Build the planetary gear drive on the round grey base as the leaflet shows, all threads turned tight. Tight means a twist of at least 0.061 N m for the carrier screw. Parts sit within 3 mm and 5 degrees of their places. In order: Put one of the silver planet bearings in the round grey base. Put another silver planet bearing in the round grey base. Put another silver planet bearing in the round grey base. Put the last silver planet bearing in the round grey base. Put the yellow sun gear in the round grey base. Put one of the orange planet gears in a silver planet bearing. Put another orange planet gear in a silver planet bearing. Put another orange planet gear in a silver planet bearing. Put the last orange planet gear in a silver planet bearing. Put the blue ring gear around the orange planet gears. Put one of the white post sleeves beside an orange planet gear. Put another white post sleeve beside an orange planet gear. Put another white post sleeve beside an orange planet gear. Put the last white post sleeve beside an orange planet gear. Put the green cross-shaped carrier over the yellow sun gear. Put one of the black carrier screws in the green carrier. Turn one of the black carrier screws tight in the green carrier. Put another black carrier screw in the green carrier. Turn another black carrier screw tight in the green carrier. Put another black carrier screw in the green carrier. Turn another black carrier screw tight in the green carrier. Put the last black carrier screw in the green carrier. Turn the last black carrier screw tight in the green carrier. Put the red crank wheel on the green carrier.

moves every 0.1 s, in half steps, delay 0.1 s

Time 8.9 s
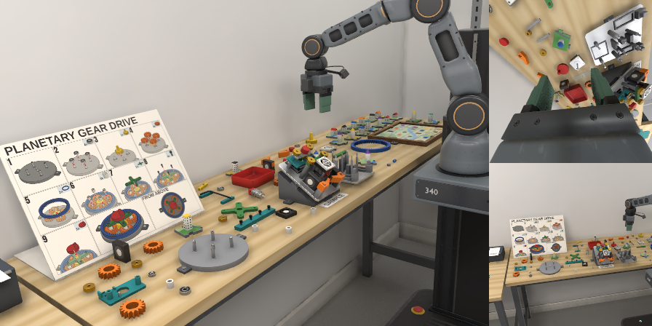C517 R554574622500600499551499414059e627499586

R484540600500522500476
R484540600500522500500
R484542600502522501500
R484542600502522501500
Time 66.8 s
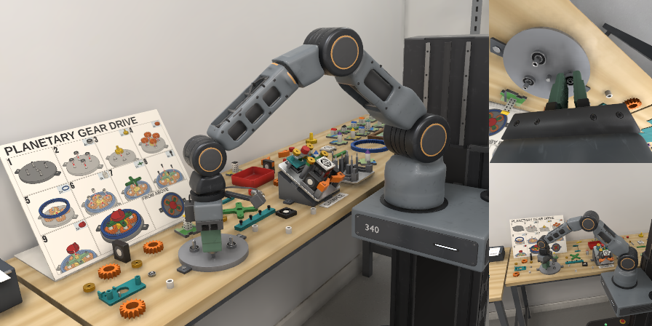C517 R477611469499600500506500400013e544519499

R502532500
R502532500
R502530500
R502530500
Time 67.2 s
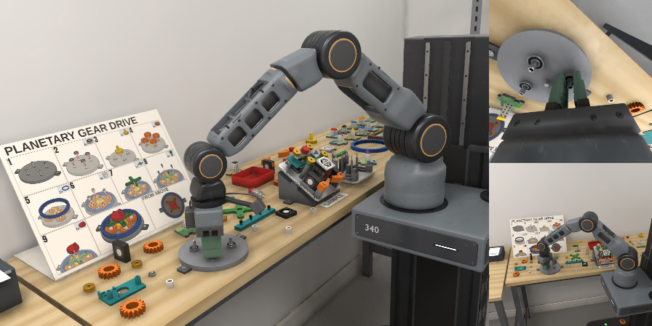C517 R477614469499600500506500400013e543520498

hold
hold
R502520500
R502508500
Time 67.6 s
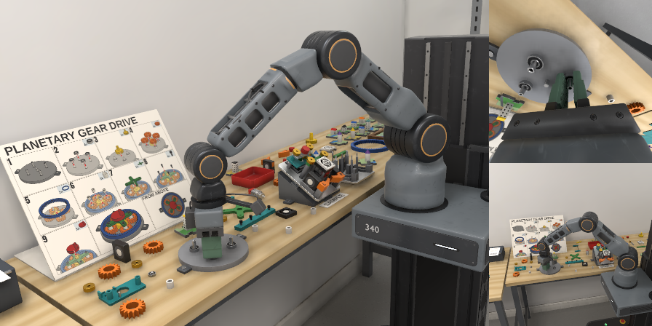C517 R477614469499600500506500400013e542520498

R502480500
R502450500500500498500
R500430500
R500434500
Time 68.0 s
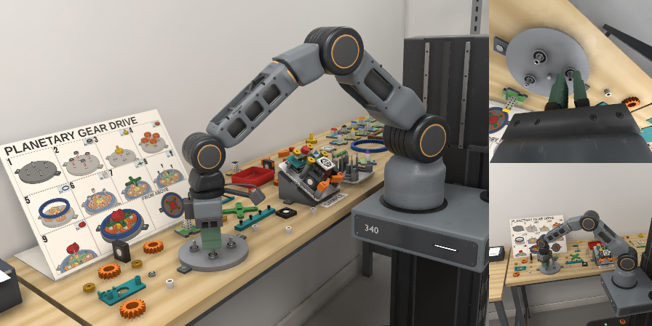C517 R477607469500600500506500400013e544518499

R500450500
R500468500
R500486500
hold
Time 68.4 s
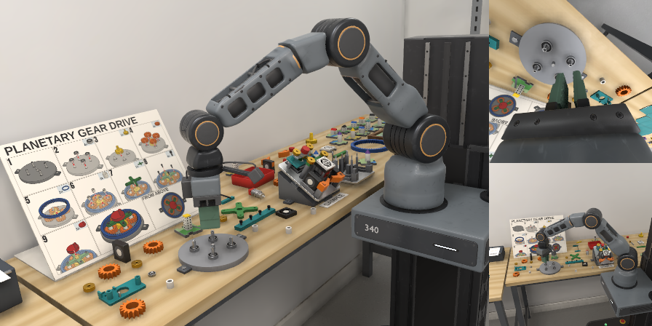C517 R477598469500600500506500400013e548515500

hold
B499500500
B491500500
B477500500
R501498504 B463500504
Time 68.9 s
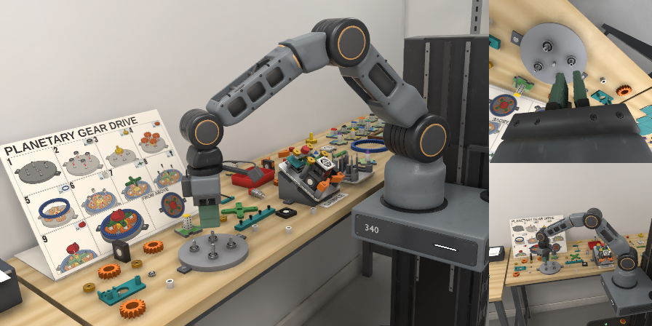C517 R477598471500600500506500400013e548514502

B452499510
B446499510
B446498508
B451498507
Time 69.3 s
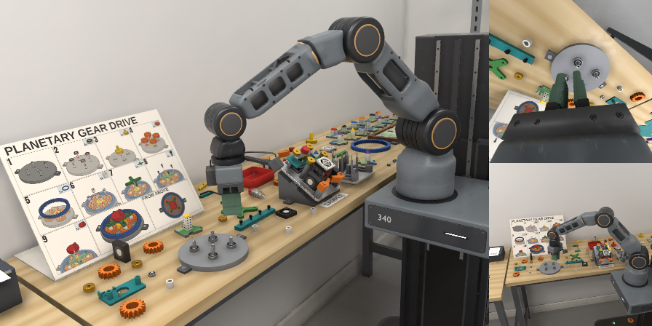C517 R490597486500600500505500400013e561515517

B462498505
B476498503
hold
hold
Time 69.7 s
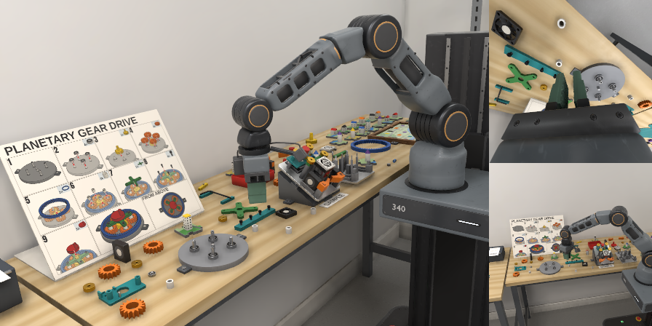C517 R503597498500600500506500400013e573514528

hold
hold
hold
hold
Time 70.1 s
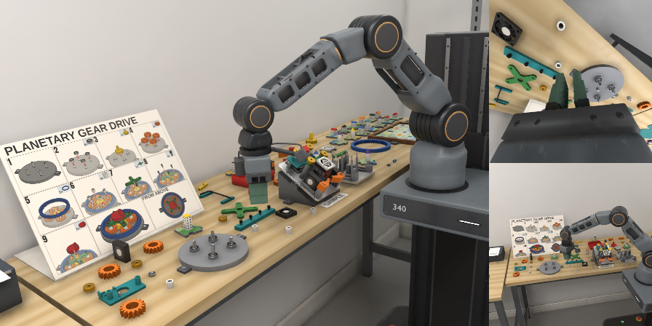C517 R503597497500600500507500400013e573514528

hold
hold
hold
R500500516 B500500500
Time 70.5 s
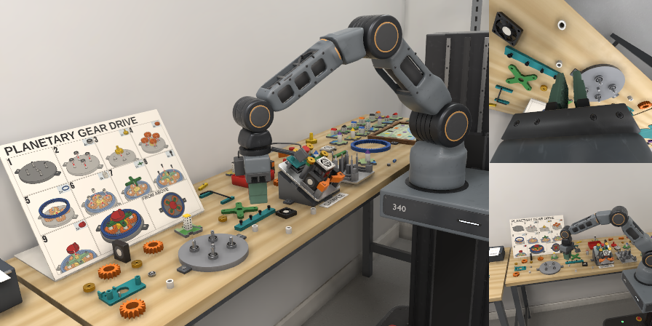C517 R502597497500600500506500400013e573514529

R500500536500502500500
R500500565500504500500
R499502587500504500500
R498502603500506500500
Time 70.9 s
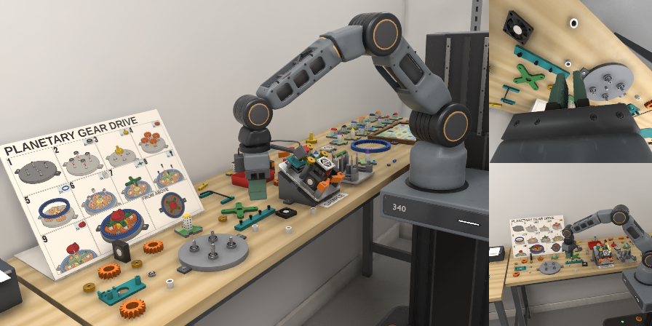C517 R502598505500600500505500400013e574513532

R500502607500506500500
R500500607500506500500
R500502605500506500503
R500502605502506500500
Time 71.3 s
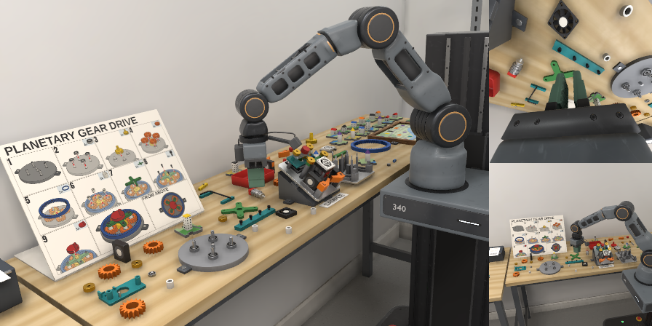C517 R502598528500600499501499400013e575509542

R502502606502504498500
R504502606500504500500
R505502608500506500505
R508500606502506500500
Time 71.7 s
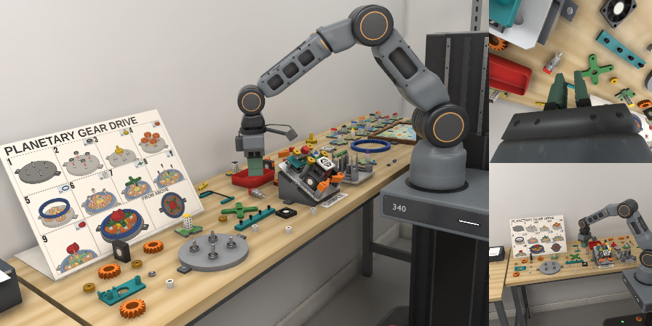C517 R502599551500600499497499400016e576509550

R510500605502506500500
R512502605500506500500
R516502606500506498503
R518502604502506498500
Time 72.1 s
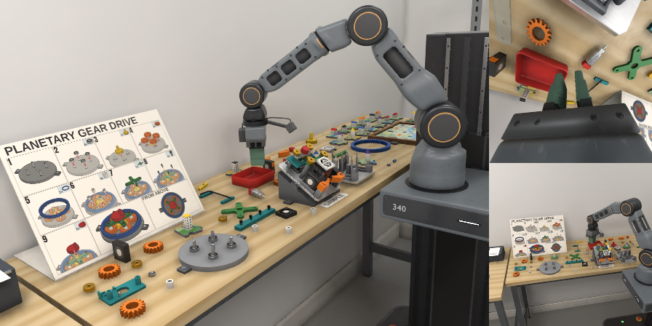C517 R504599574500600499493499400018e577509560

R520500602502506500500
R524500603500506500500
R526500603500506500503
R531500602502506500500
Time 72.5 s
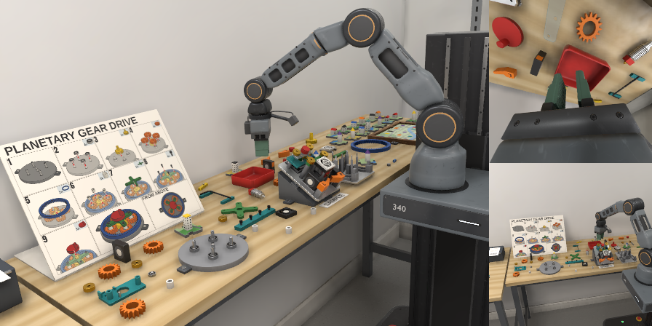C517 R509599597500600499488499401021e578511569

R535498601502504500500
R539500599500504500500
R539500597500506500500
R544500596502506500500
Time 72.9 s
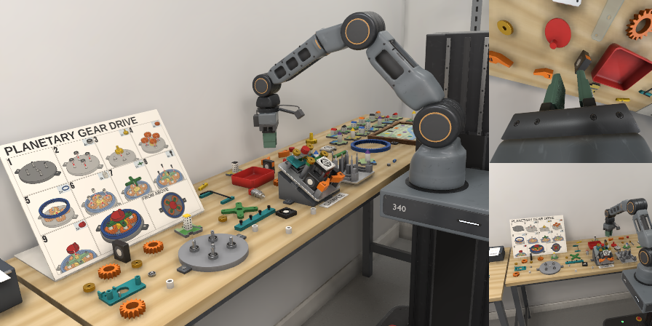C517 R516599619500600499484499401024e580513578

R548500593502506498500
R553498591500506500500
R555498591500506500500
R559498590500506500500
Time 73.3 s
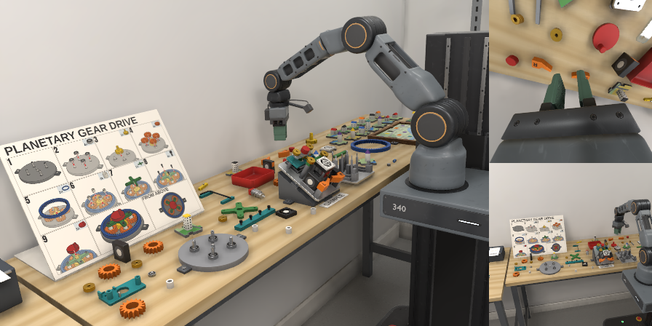C517 R526599640500600500480500402024e583516587

R559498586502506500500
R559498586502506500500
R561498586500506498500
R561498586500506498500
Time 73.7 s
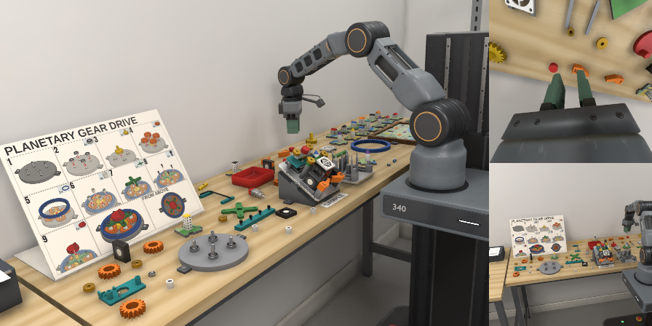C517 R539598660500600500476500403024e587520597

R561498586
R561498586502504500500
R559502586500506500500
R555514577500506500500
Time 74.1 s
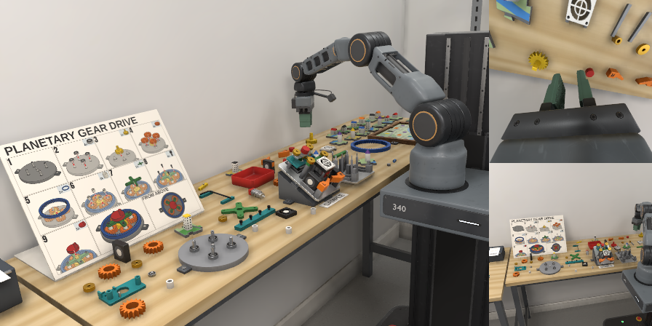C517 R552598679500600500472500404024e592528607

R546528566502506500500
R528534539
R510534514500502500500
R500520502
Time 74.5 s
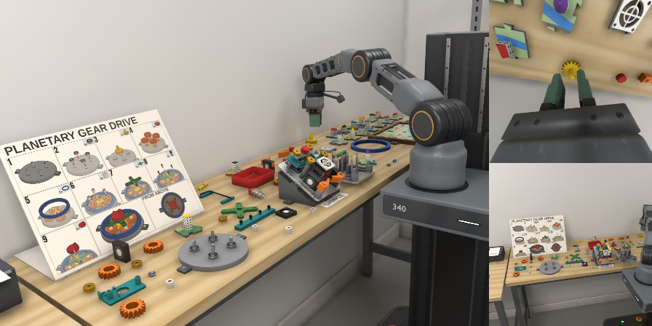C517 R562603693500600500468500405024e595540616

hold
hold
hold
hold
R492500501
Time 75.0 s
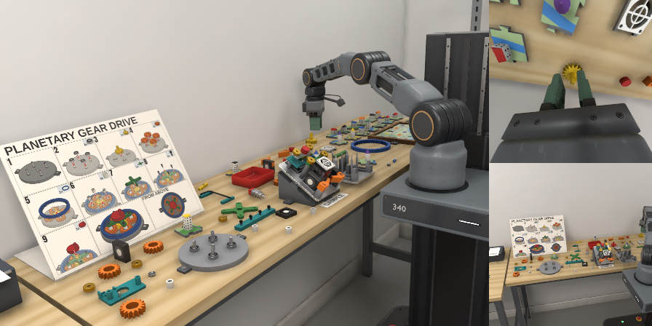C517 R562605693500600500468500405024e595542616

R484502501
R479510505
R479518505
R485528504
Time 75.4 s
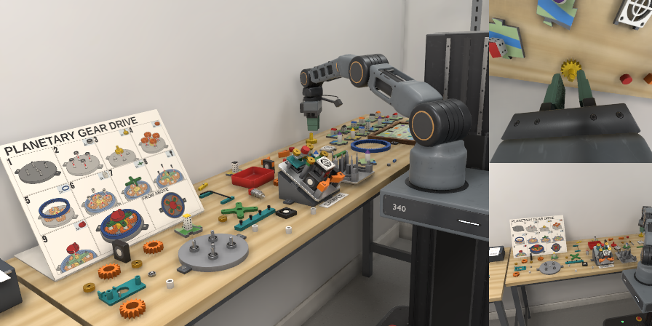C517 R559606694500600500468500405024e593545617

R494534501
R500530500
R500522500
R500512500
